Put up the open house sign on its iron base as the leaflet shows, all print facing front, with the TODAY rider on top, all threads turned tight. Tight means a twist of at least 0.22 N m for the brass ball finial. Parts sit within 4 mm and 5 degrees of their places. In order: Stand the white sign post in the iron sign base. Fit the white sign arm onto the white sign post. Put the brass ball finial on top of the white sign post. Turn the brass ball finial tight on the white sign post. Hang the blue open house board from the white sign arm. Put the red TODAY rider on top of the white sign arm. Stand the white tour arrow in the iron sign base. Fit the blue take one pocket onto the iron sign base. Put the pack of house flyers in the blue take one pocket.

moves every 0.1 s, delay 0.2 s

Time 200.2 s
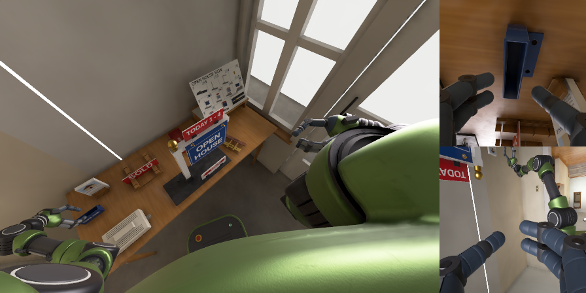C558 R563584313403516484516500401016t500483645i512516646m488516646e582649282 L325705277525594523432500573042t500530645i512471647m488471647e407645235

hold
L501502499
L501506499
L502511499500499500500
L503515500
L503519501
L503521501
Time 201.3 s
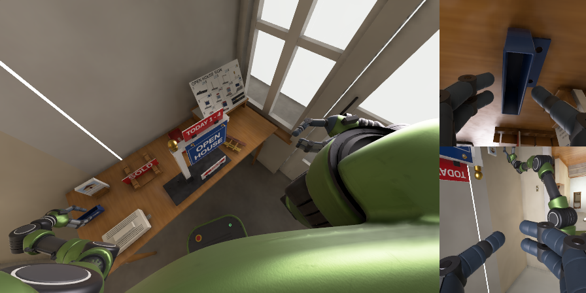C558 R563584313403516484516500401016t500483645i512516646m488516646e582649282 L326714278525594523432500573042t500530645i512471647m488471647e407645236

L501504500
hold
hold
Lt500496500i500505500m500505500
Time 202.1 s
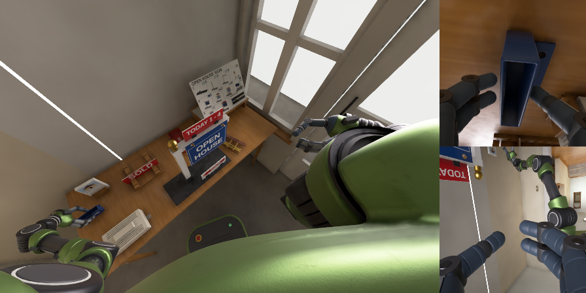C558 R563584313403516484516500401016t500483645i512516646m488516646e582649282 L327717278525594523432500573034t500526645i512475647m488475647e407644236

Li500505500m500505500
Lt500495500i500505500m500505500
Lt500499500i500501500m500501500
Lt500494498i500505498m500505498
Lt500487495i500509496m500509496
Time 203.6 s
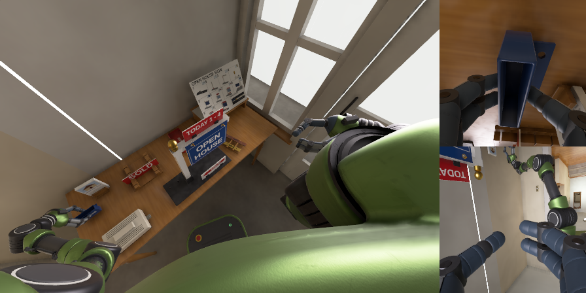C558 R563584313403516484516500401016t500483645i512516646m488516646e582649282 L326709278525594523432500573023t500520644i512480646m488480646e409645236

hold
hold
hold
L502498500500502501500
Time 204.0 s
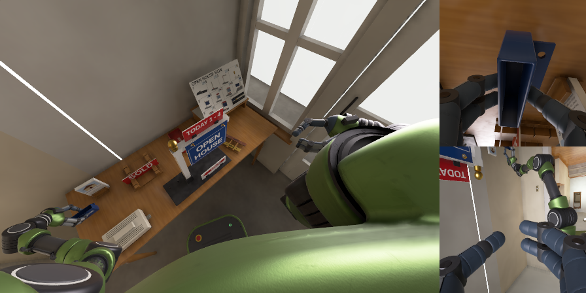C558 R563584313403516484516500401016t500483645i512516646m488516646e582649282 L327706278525594523432500573023t500520644i512480646m488480646e409646235

L503496501499504503500
L506493503498508505500
L508490504497511507500
L510487506497515509500
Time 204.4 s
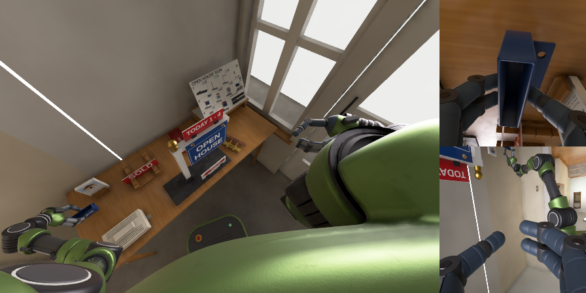C558 R563584313403516484516500401016t500483645i512516646m488516646e582649282 L327705279523595521435499576023t500520644i512480646m488480646e410646236

L511485507496518511500
L512485507496519511500
L512485507496520512500
L512485508496520511500
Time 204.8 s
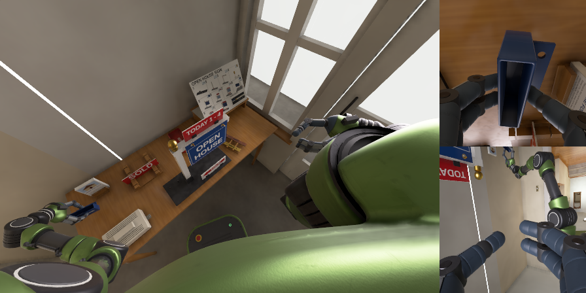C558 R563584313403516484516499401016t500483645i512516646m488516646e582649282 L331701281515598513451496587023t500520644i512480646m488480646e414648236

L511486508495521511500
L510486508495521511500
L509487508496521511500
L509488508496521510500
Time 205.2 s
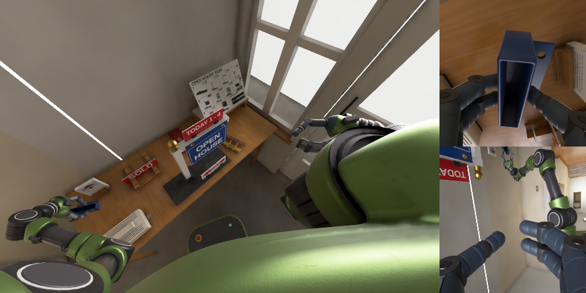C558 R563584313403516484516500401016t500483645i512516646m488516646e582649282 L334696284504600505474496596023t500520644i512480646m488480646e418649237

L509488509496521510500
L508488509496521510500
L508489510497521510500
L507490509497521510500
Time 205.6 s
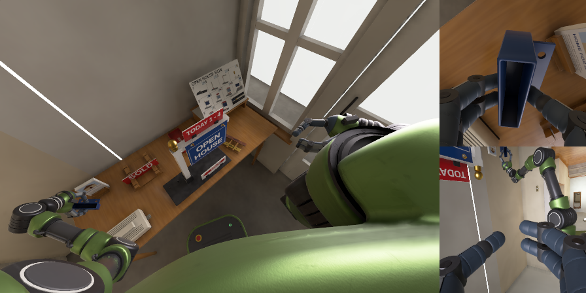C558 R563584313403516484516500401016t500483645i512516646m488516646e582649282 L336692287492600501499499600023t500520644i512480646m488480646e421650238

L507491510497521510500
L507491510496521510500
L507491511496521510500t500486495
L507491511497521510500
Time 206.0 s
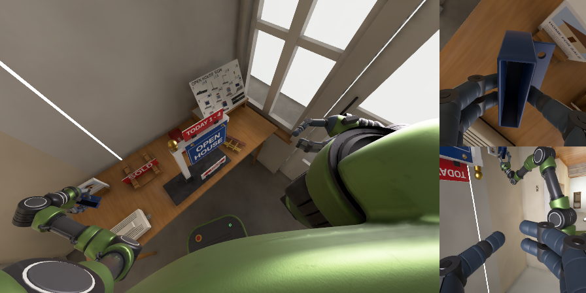C558 R563584313403516484516499401016t500483645i512516646m488516646e582649282 L338689290480598500523504597023t500520644i512480646m488480646e423650239

L506492511497521510500
L506493511497521510500
L507493511497521511500
L507494512497521511500
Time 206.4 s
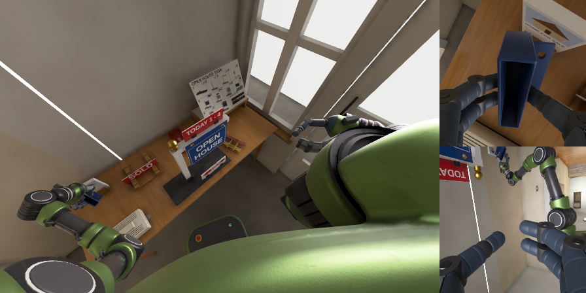C558 R563584313403516484516499401016t500483645i512516646m488516646e582649282 L340687294469595503545512588023t500520644i512480646m488480646e425651240

L508494512497521511500
L507494512498521511500
L508495512498521511500
L508495512497521511500
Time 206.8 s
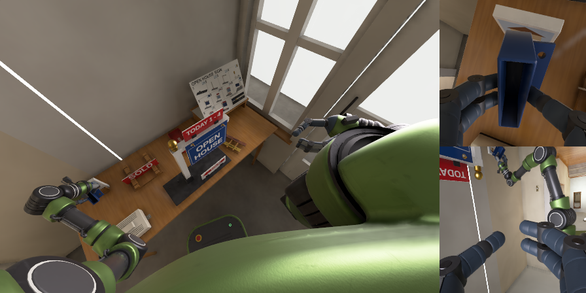C558 R563584313403516484516499401016t500483645i512516646m488516646e582649282 L342685299458590509563523574023t500520644i512480646m488480646e427651240

L509496512497521511500
L509497511497521511500
L509497511497520511500
L510497511497520511500
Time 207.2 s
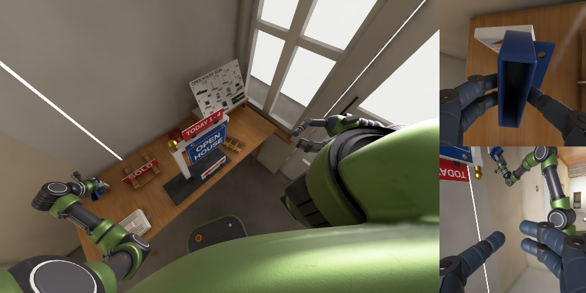C558 R563584313403516484516499401016t500483645i512516646m488516646e582649282 L345683303450585517576534555023t500520644i512480646m488480646e430652239

L510498510497520512500
L511498509497521512500
L511498509497521512500
L512499509496520512500
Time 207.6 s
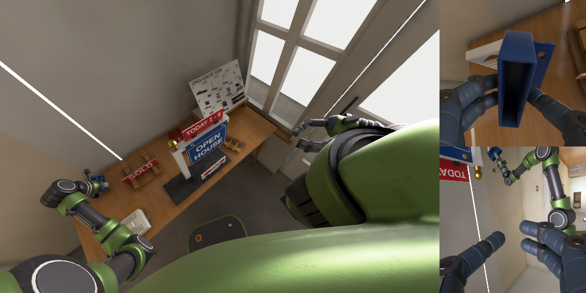C558 R563584313403516484516499401016t500483645i512516646m488516646e582649282 L348682307444578527581547535023t500520644i512480646m488480646e434653238

L513499509496520512500
L513499509496520512500
L513499507497520512500
L514500507497520512500
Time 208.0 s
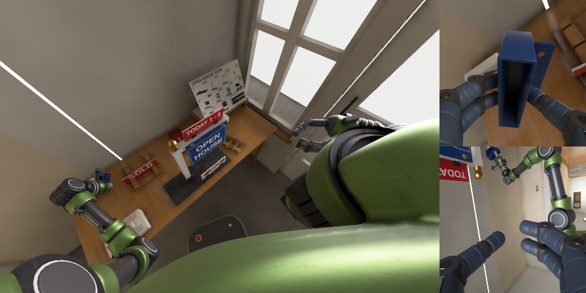C558 R563584313403516484516499401016t500483645i512516646m488516646e582649282 L352682311441571537579559513023t500520644i512480646m488480646e437654237

L514500507496520513500
L514500506496520513500
L515501506496520512500
L515501505496520512500
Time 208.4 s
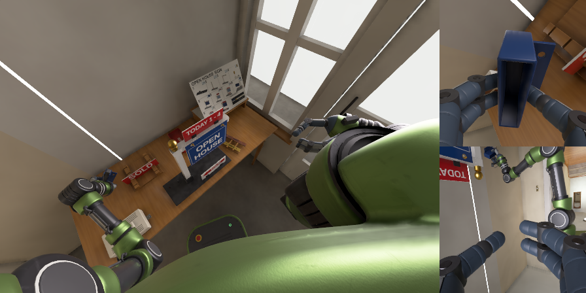C558 R563584313403516484516500401016t500483645i512516646m488516646e582649282 L357682314441564549570571492023t500520644i512480646m488480646e441654234

L516501505495520512500
L517501505495520512500
L517502504495520512500
L517502504496520512500
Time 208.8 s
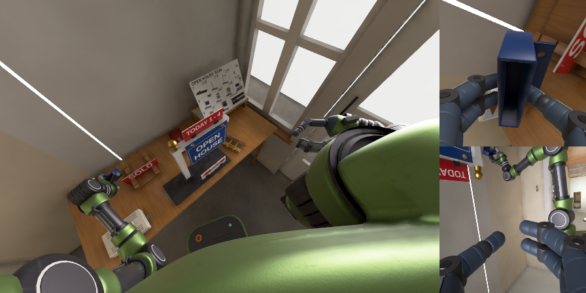C558 R563584313403516484516499401016t500483645i512516646m488516646e582649282 L362682316445559559556579473023t500520644i512480646m488480646e445655231

L517502503496519511500
L512501502497513507500
L506500501498507504500
hold
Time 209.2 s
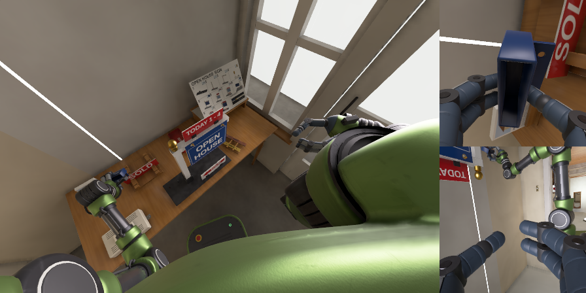C558 R563584313403516484516500401016t500483645i512516646m488516646e582649282 L368683318451556567538583459023t500520644i512480646m488480646e448655228

Lt500487496i500514495m500514495
hold
hold
hold
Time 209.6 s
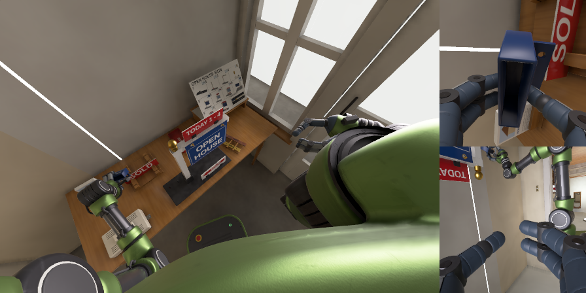C558 R563584313403516484516499401016t500483645i512516646m488516646e582649282 L368683318452556568536583457023t500521645i512481646m488481646e448655228

hold
L499499498
hold
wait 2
L506501500499507504500
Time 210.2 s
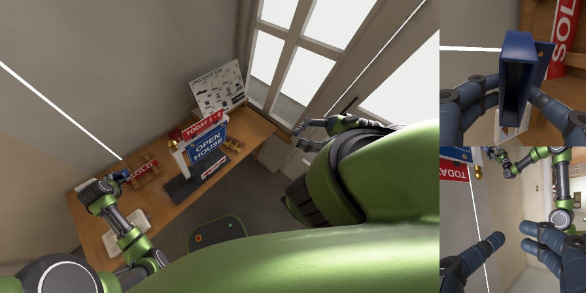C558 R563584313403516484516499401016t500483645i512516646m488516646e582649282 L368683318452556568536583457023t500521645i512481646m488481646e448655228

L512502501497513507500
L517503501495518510500
L519502502495520511500
L519503502495521511500
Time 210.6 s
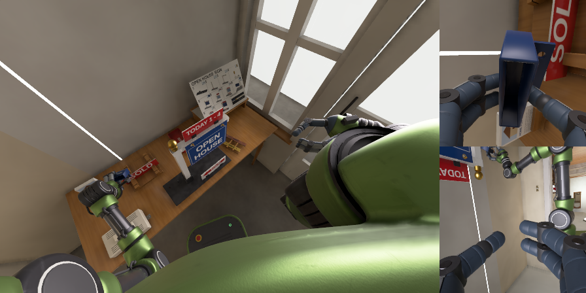C558 R563584313403516484516499401016t500483645i512516646m488516646e582649282 L371684318456555571528584453023t500521645i512481646m488481646e450655226

L519503502495521511500
L519504501495521511500
L519504500495520511500
L520504500495520511500
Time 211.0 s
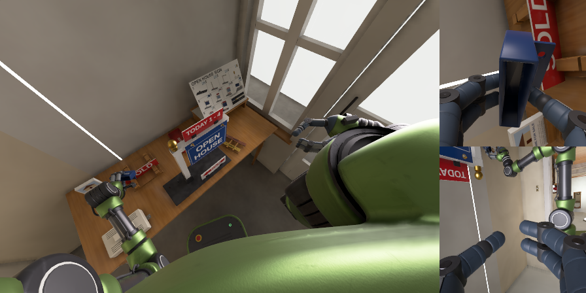C558 R563584313403516484516499401016t500483645i512516646m488516646e582649282 L377685320467554577504582444023t500521645i512481646m488481646e453655224

L520503500495521511500
L519504500495521510500
L519505500495521510500
L519505500495521510500
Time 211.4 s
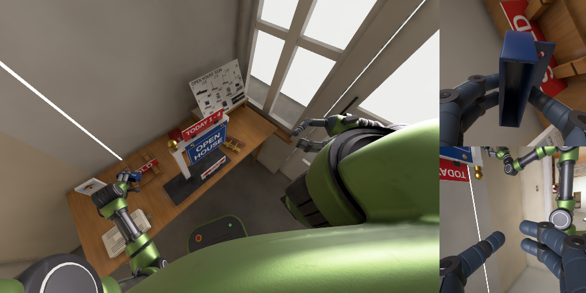C558 R563584313403516484516499401016t500483645i512516646m488516646e582649282 L384686320479556580479578441023t500521645i512481646m488481646e455654220

L520505500495521510500
L519505499495521510500
L519505499495521510500
L519504499496521510500
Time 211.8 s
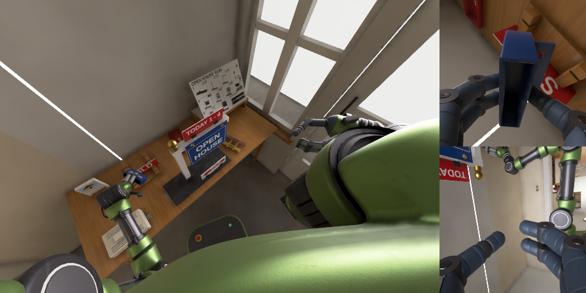C558 R563584313403516484516499401016t500483645i512516646m488516646e582649282 L391688321492559580456570444023t500521645i512481646m488481646e456654218

L519504499496521510500
L519505499496521510500
L519505499496521510500
L519505499496521510500
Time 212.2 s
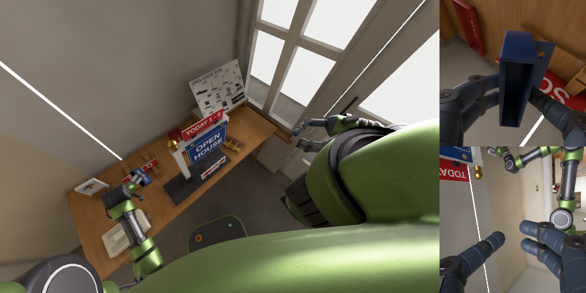C558 R563584313403516484516499401016t500483645i512516646m488516646e582649282 L398690321504563577436561454023t500521645i512481646m488481646e457654216

L518505499496521510500
L519505499496521509500
L519505499496522509500
L519505499496522509500
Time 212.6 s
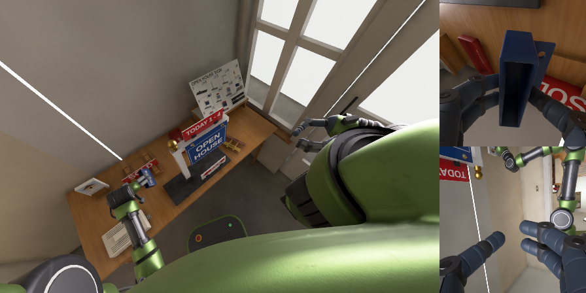C558 R563584313403516484516499401016t500483645i512516646m488516646e582649282 L405692320515568571419550469023t500521645i512481646m488481646e458653214

L518505498497522510500
L518505498497521510500
L518505498497521510500
L519505498497521510500
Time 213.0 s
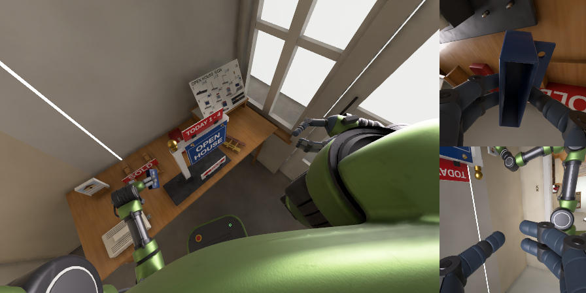C558 R563584313403516484516499401016t500483645i512516646m488516646e582649282 L411694320525574563409540489023t500521645i512481646m488481646e458653213

L519505498497522509500
L519505498497522509500
L518505498497522509500
L519504498498521510500
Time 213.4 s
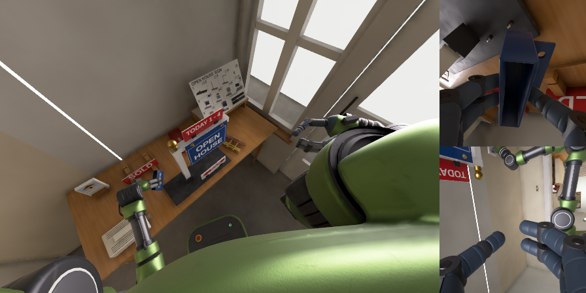C558 R563584313403516484516499401016t500483645i512516646m488516646e582649282 L418696320531579553405529512023t500521645i512481646m488481646e457653211

L519504498498521510500
L519504497498521510500
L519504497498521509500
L518504497498521509500
